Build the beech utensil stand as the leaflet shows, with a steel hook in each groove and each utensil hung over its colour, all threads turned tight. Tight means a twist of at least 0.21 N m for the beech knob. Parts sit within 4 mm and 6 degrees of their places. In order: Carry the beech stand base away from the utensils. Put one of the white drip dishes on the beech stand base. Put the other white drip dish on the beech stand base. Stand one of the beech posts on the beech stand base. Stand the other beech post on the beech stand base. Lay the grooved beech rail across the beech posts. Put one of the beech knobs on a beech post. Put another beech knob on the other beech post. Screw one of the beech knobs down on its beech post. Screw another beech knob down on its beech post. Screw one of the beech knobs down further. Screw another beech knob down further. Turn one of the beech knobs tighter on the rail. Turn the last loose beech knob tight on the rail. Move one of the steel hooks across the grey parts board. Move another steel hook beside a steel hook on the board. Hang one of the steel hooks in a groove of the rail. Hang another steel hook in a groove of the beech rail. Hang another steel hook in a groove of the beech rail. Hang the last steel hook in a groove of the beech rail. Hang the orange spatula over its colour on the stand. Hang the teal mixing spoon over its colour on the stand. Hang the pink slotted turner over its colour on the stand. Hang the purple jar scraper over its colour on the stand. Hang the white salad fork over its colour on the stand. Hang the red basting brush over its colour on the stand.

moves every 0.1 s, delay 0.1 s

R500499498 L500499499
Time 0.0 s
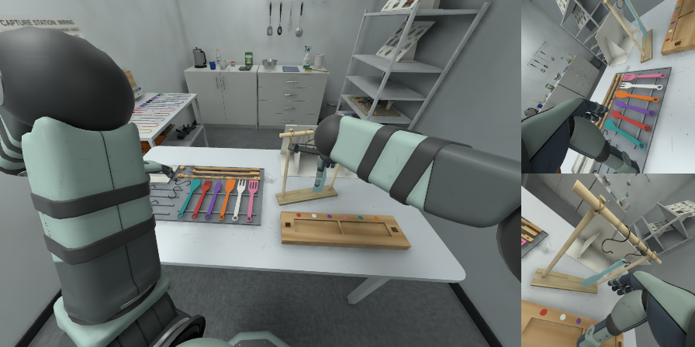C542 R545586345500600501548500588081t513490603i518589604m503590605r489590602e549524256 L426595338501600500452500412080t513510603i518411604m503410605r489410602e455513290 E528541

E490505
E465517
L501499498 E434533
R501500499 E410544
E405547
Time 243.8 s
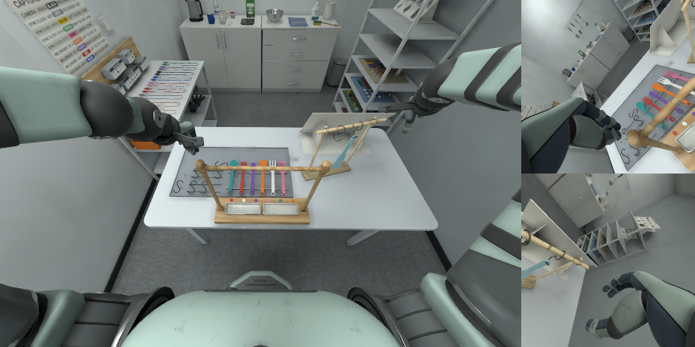C556 R611586356531595502547483586048t513509604i520569605m505570605r491534555e572513271 L452591331500600500500500400000t513466605i520458606m506458605r492466556e424504253 E500555

Lt500495498i499503499m499503499
R499499499 L500500499r500500497
R499499500 L500500500m500502499
R499499500 Lr500500498
Lr500499498
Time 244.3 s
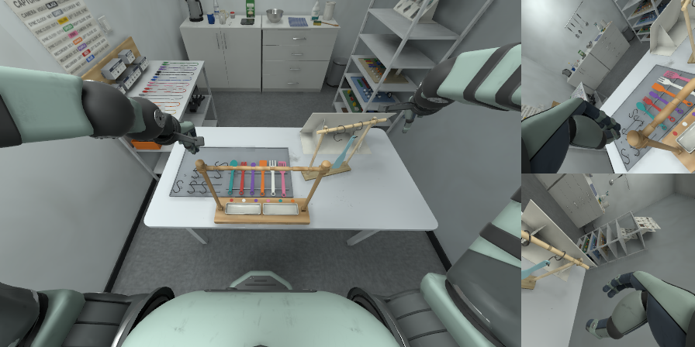C556 R611586356531595502547483587048t513509604i520569605m505570605r491534555e572513271 L452591331500600500500500400000t513465604i520459605m505459605r492466552e425504253 E500555

hold
hold
L499505498
L500511497
L500518496
L500521496501500499500
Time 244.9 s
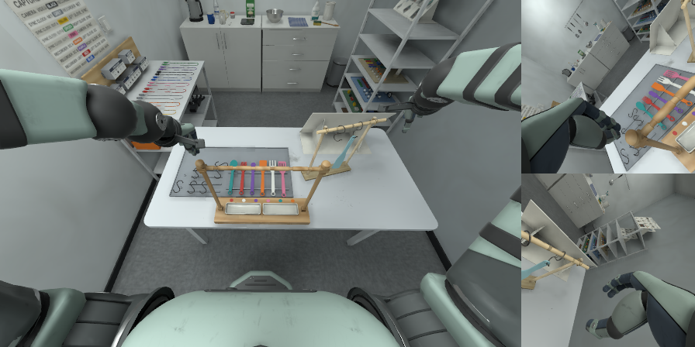C556 R611586356531595502547483587048t513509604i520569605m505570605r491534555e572513271 L452594331500600499500499400000t513465604i520459605m505459605r492465551e425505256 E500555

L500517497
L499511498
L499505498
hold
hold
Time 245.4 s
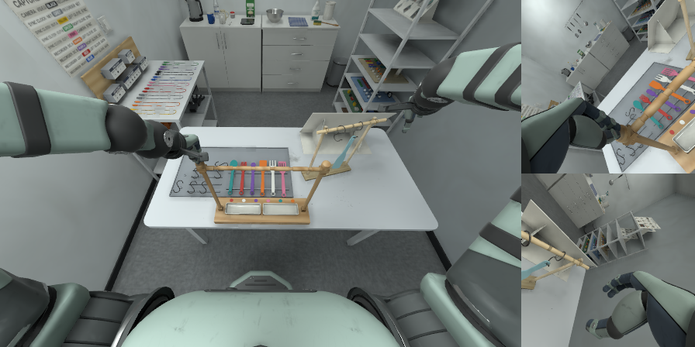C556 R611586356531595502547483587048t513509604i520569605m505570605r491534555e572513271 L452601330501600500500500400000t513465604i520459605m505459605r492465551e424506259 E500555

L500500499
hold
hold
L499501499
L499502499
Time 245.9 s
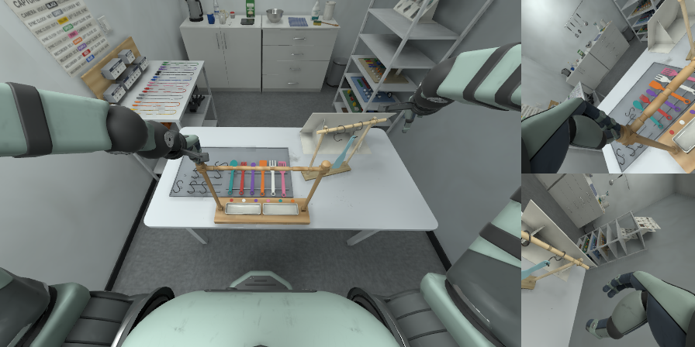C556 R611586356531595502547483587048t513509604i520569605m505570605r491534555e572513271 L453601330501600500500500400000t513465604i520459605m505459605r492465551e424507259 E500555

hold
L499503498
R499499499
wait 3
L499504498
L499505498
L499506498
Lt501491497i499503499m500503499
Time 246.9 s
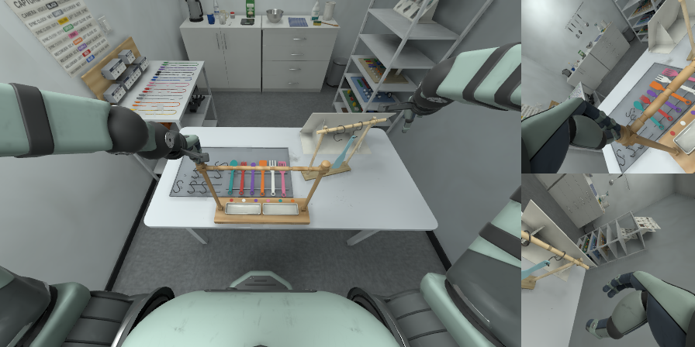C556 R611586356531595502547483586048t513509604i520569605m505570605r491534555e572513272 L453602331501600501500501400000t512466604i520460605m505459604r492465551e424507260 E500555

Lt501489496i499505498m500505498r500500499
Lt501492497i499504498m500503499
hold
hold
L499501497
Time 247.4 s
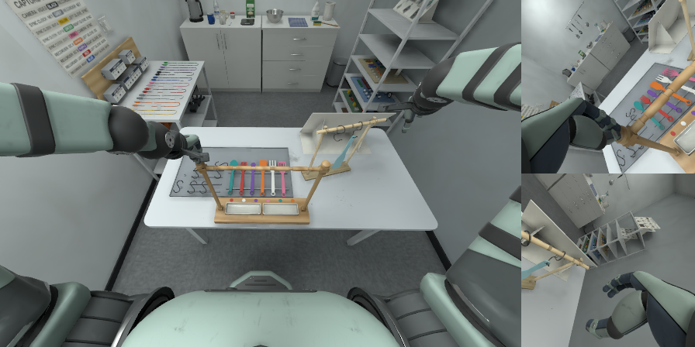C556 R611586356531595502547483586048t513509604i520569605m505570605r491534555e572513272 L453602331501600501500501400000t512467605i520460605m505461604r492465550e424507260 E500555

L499494497
L499483498
L499473499t501491497i499502499
L500476498t501490497i499503499r500499499e496497488
L500483497t501489497m499503498e494500494
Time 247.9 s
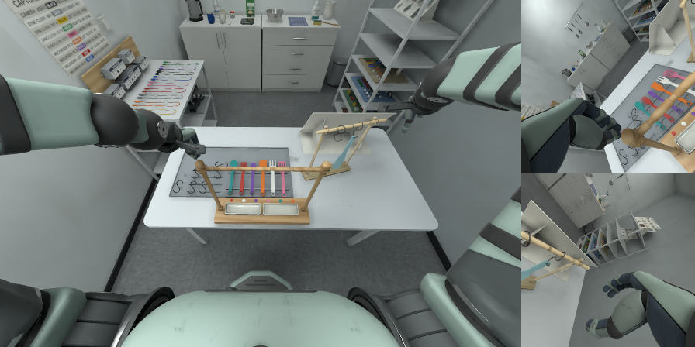C556 R611586356531595502547483587048t513509604i520569605m505570605r491534555e572513271 L452593330500600500500500400000t513465604i520459605m506460605r492465550e423505254 E500555

L500491499t501489496i498505498m499504497r500499498e496501499
L499497500
Li498505498m500504498r500500498
Lt500497499i500502499m500501500r500499498
Lr500500501
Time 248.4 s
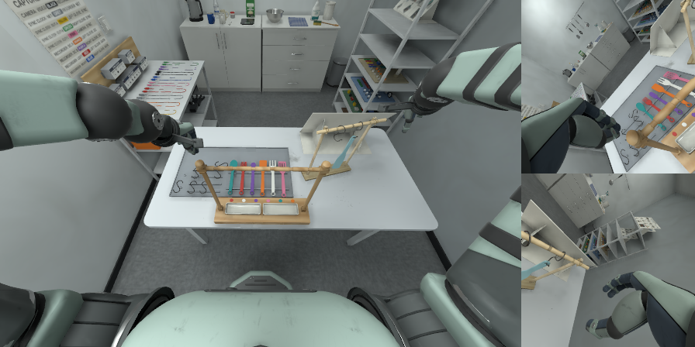C556 R611586356531595502547483587048t513509604i520569605m505570605r491534555e572513271 L452591330501600500500500400000t513464604i520459605m505459605r492464547e422505253 E500555

L500499500r500501502
L499500503t500497499i499501500r500501503
hold
Li499502499m500501499
Lr500500501
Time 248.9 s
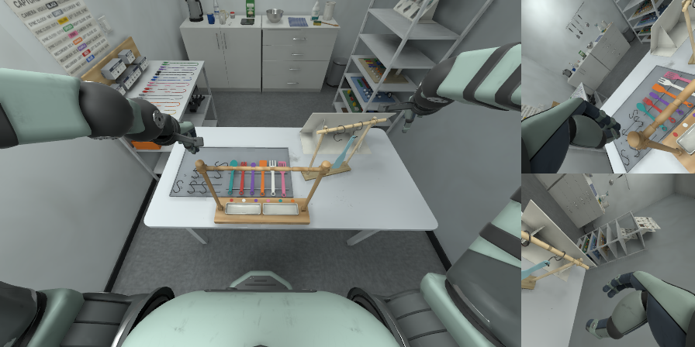C556 R611586356531595502547483587048t513509604i520569605m505570605r491534555e572513271 L452591332501600500500500400000t513465604i520458606m505459605r492465550e422505254 E500555

hold
hold
hold
L500505498
L500511497
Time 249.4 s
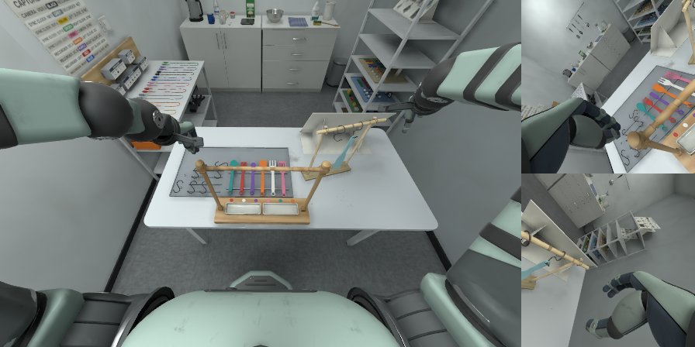C556 R611586356531595502547483586048t513509604i520569605m505570605r491534555e572513271 L452592331501600500500500400000t513465604i520458605m505458605r492465550e422505254 E500555

L500517495499500501500m500502500
L501520495
L501517496m500502499
L500511497
L499505498
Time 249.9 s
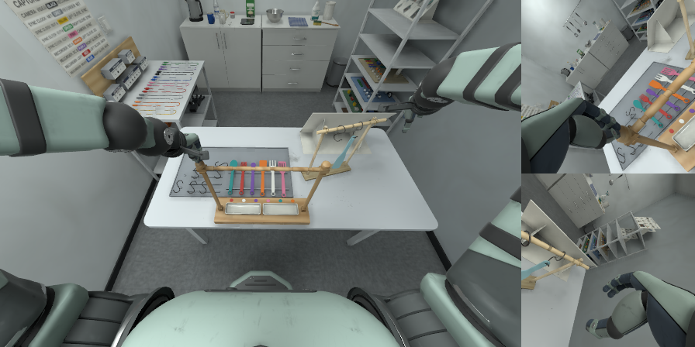C556 R611586356531595502547483587048t513509604i520569605m505570605r491534555e572513271 L453601330500600499500499400000t513465604i520458605m505459605r492465550e423507259 E500555

hold
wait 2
L499500499
L499501499
L500502499
L500502499
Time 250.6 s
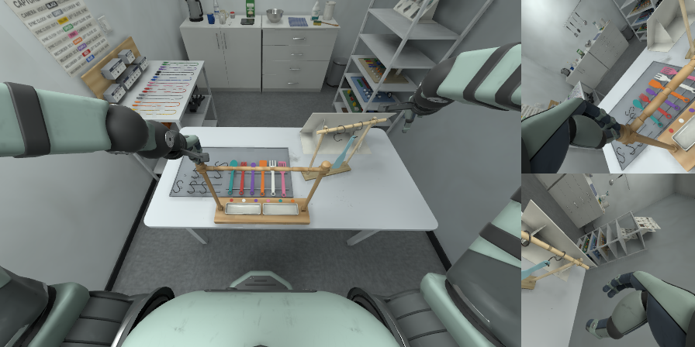C556 R611586356531595502547483587048t513509604i520569605m505570605r491534555e572513271 L452601330500600500500500400000t513465604i520458605m505459605r492465550e423507260 E500555

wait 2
L500503499
L499504499m499501500
L499505498
hold
L499506498t501495498i499503500m500502500
Lt501493497i499504499m500503499
hold
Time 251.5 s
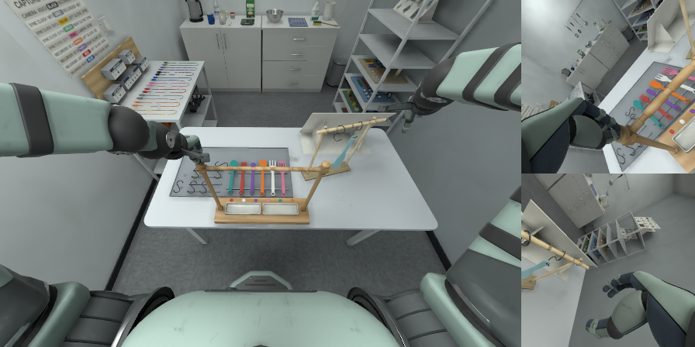C556 R611586356531595502547483586048t513509604i520569605m505570605r491534555e572513272 L453602331500600500500500400000t512466604i519460604m504460605r492465550e423507261 E500555

hold
L499500498t501492498
L499493497
L499482498t501492498i499501500
L500473498t501491497i499502499r500500499
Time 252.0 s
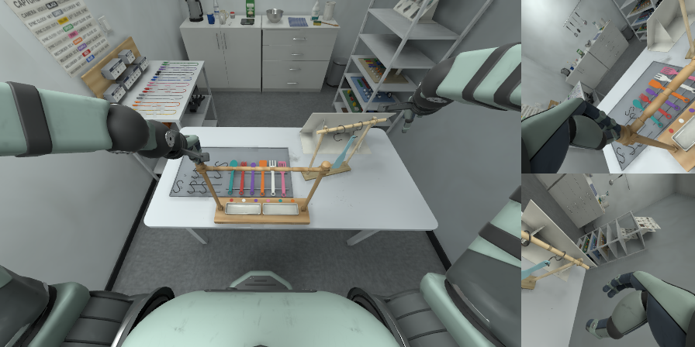C556 R611586356531595502547483587048t513509604i520569605m505570605r491534555e572513271 L453600330500600499500499400000t512465604i520460605m504460605r492465550e423506257 E500555

L500475498
L500483498m500503498r500500498e496499493
L500491499t502491497
Li499502499
Lt501494498i499501500m501502499r500499498
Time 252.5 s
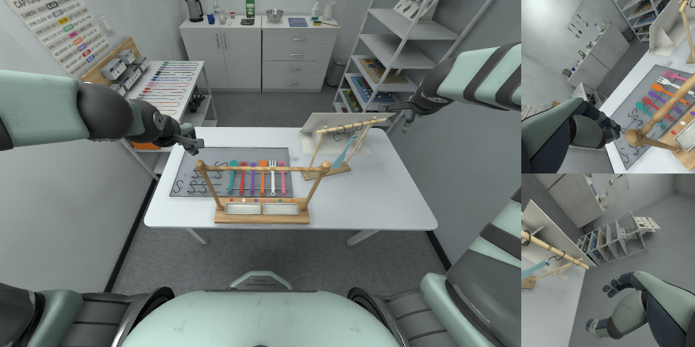C556 R611586356531595502547483586048t513509604i520569605m505570605r491534555e572513271 L453591330500600500500500400000t512465604i519461605m504460605r492465549e422505253 E500555

Lt501497499i500499500m501500500r499500500
Lt501498499r500500502
Lr500501503
Lt500497499r500501503
Lt500496498m499501499
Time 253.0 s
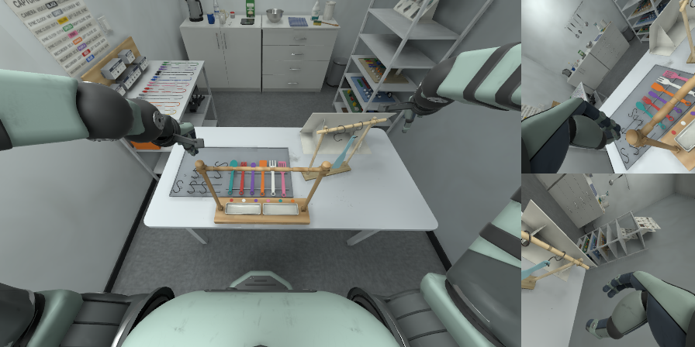C556 R611586356531595502547483587048t513509604i520569605m505570605r491534555e572513271 L453591330500600500500500400000t512466604i519460605m505459605r492465550e422505253 E500555

Li501499500
R504501502500497501500 L498498501501500500500
R509502506500493504500 L495495503502500500500
R515504510500489506500 L490489507503500500500e486505501
R519506514500485508500 L486484512504500500500e479508502
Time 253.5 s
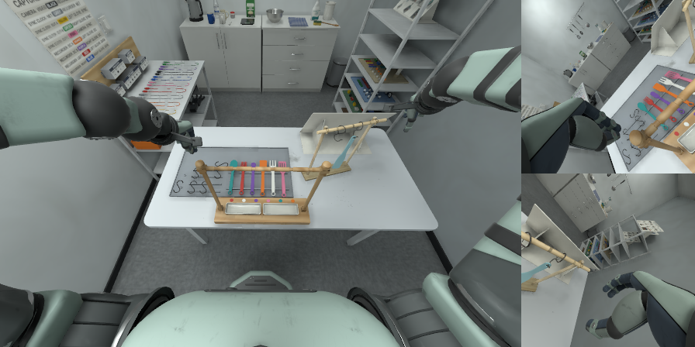C556 R615587359526596505539485591048t513509604i520569605m505570605r491534555e578515271 L451589332500600502500502400000t512466604i520461605m505459605r491466551e420506252 E500555

R520507516500483509500 L483482515505500500500e479509502
R519507515499482509500 L482483515505500500500e483509501
R515507513499482509500 L486486511504500500500e488507500
R511507510498482508500 L490490507503500500500e493504501
R502507502497483507500 Le497502502
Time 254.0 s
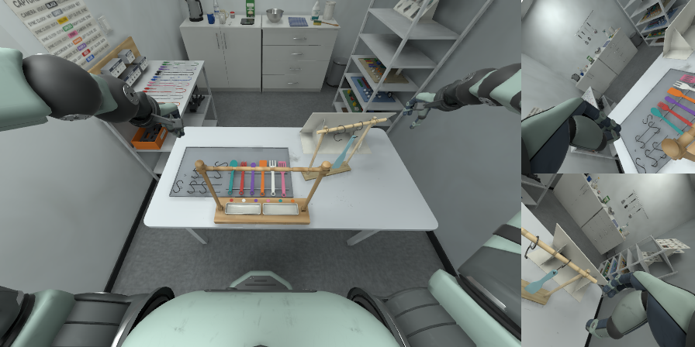C556 R623592367508599508510491599048t513509604i520569605m505570605r491534555e594527273 L443581339500600509500509400000t512466604i520461605m504459605r491466551e411510252 E500555

R491507494495485505500 L498498499
R476506484494489502500
R463503475494494497500
R455501469493499494500
R452500466493502493500e475470485 L497500498
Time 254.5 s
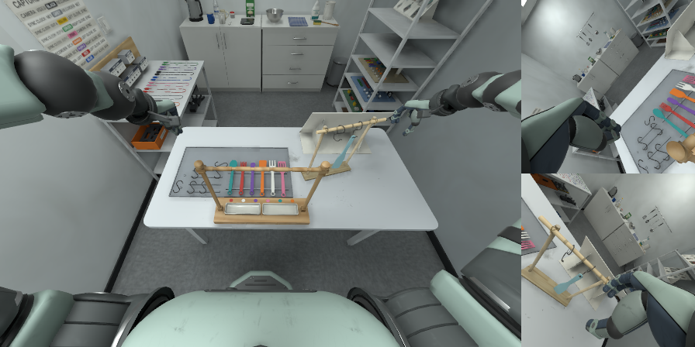C556 R609595358507600498494503600048t513509604i520569605m505570605r491534555e590521269 L443580339500600510500510400000t512466604i520461605m504459605r491466551e410510251 E500555

R453500466493503493500
R455501466493502492500
R456502466493502493500
R455501467493502493500
R453496470496502495500
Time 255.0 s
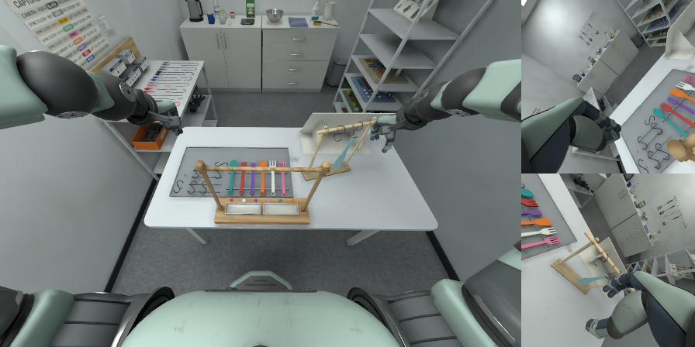C556 R586596340520597485499515599048t513509604i520569605m505570605r491534555e574508262 L443581340500600510500510400000t512466604i520461605m504459605r491466551e411510252 E500555

R451491475500502498500
R453484485505502504500
R456479495510501508500e521501483
R463475504513500511500e550513490
R474475510514500513500e549517495
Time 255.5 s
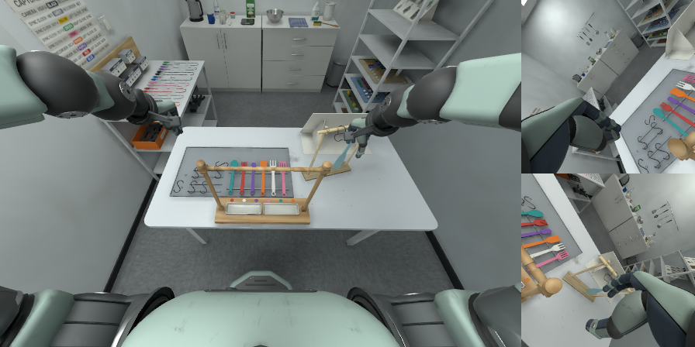C556 R562587335512599496501504600048t513509604i520569605m505570605r491534555e577506253 L443581340500600510500510400000t512466604i520461605m504459605r491466551e412510252 E500555

R483480510512500511500e530512498
R487485507509499507500e516507499
R491491503505500504500
hold
hold
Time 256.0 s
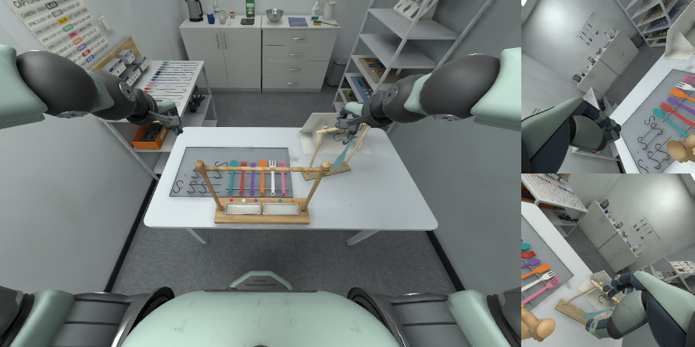C556 R555580339500600510502490600048t513509604i520569605m505570605r491534555e585509251 L443581340500600510500510400000t512466604i520460605m505459605r491466551e411510252 E500555

hold
hold
Li500499500
R501500499
R501500499 L501499499
